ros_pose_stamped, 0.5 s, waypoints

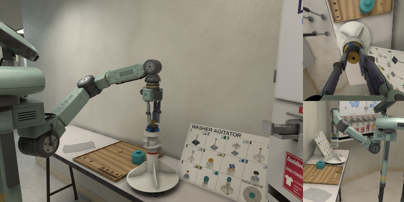R 666 -201 1071, 0 0 -100, 100 -6 0, 30. Base. Camera 7 -867 1305, 69 71 -16, 72 -70 0
pose: {position: {x: 0.6656, y: -0.2009, z: 1.0707}, orientation: {x: -0.729, y: -0.684, z: 0.002, w: 0.000}}
gripper: {position: 0.0300}
base: {forward: 0.0000, left: 0.0000, turn_left: 0.000}

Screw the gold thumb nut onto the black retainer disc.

pose: {position: {x: 0.6656, y: -0.2009, z: 1.0647}, orientation: {x: -0.733, y: -0.681, z: 0.001, w: 0.001}}
gripper: {position: 0.0193}
base: {forward: -0.0001, left: 0.0003, turn_left: 0.000}
